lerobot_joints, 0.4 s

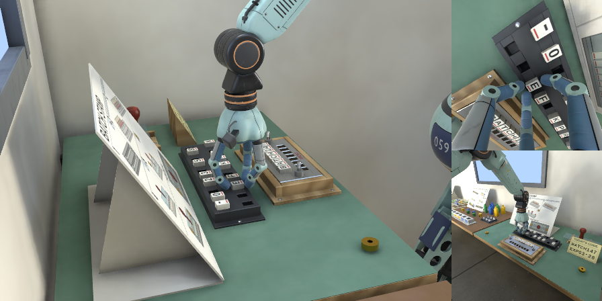R joints -2 45 81 0 45 66, 574 19 861, 1 0 -100, 45 -90 0, 25, tips 0 -13 147, 31 18 148, -12 7 147. Torso joints 283. Base. Camera 880 904 1307, -27 -88 -38, -95 32 -5
{"j1.pos": -1.8, "j2.pos": 45.4, "j3.pos": 81.3, "j4.pos": -0.3, "j5.pos": 45.5, "j6.pos": 65.6, "grip.pos": 18, "thumb_x.pos": 0.0, "thumb_y.pos": -13.0, "thumb_z.pos": 146.5, "index_x.pos": 30.6, "index_y.pos": 17.8, "index_z.pos": 147.5, "middle_x.pos": -11.9, "middle_y.pos": 6.6, "middle_z.pos": 146.9, "t1.pos": 283.1, "forward.pos": 0.0, "left.pos": 0.0, "turn_left.pos": 0.0}

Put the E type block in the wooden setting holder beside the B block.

{"j1.pos": -1.9, "j2.pos": 45.4, "j3.pos": 81.3, "j4.pos": -0.3, "j5.pos": 45.5, "j6.pos": 65.6, "grip.pos": 12, "thumb_x.pos": 0.0, "thumb_y.pos": -9.2, "thumb_z.pos": 146.7, "index_x.pos": 24.4, "index_y.pos": 14.4, "index_z.pos": 147.1, "middle_x.pos": -9.0, "middle_y.pos": 5.0, "middle_z.pos": 146.9, "t1.pos": 283.1, "forward.pos": 0.0, "left.pos": 0.0, "turn_left.pos": 0.0}
